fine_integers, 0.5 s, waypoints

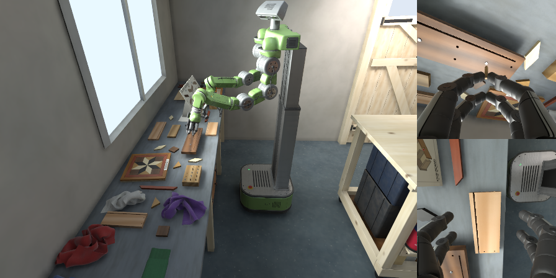R 457 63 923, -1 2 -100, -100 2 1, 104, tips 19 -60 147, 18 60 147, -18 60 147, -18 -60 147. L 569 404 954, 30 12 -95, -35 94 1, 2, tips 18 8 147, 18 -10 147, -18 -7 146, -18 5 146. Base. Camera 284 1769 1729, 11 -85 -51, -99 -10 -5
45678,6258,92318,-21913,22377,390,10366,1886,-5981,14651,1842,5986,14675,-1842,5971,14707,-1842,-6015,14683,56883,40435,95370,-5018,27740,1007,157,1816,781,14696,1842,-976,14696,-1842,-702,14590,-1842,524,14589,0,0,0

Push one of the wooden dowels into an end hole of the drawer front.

45670,6239,92332,-21905,22371,389,10422,1882,-5996,14647,1842,6020,14669,-1842,6007,14701,-1842,-6033,14676,57735,22938,94232,-776,27951,74,0,1816,208,14467,1842,-165,14351,-1842,-175,14385,-1842,-62,14314,3,-6,0
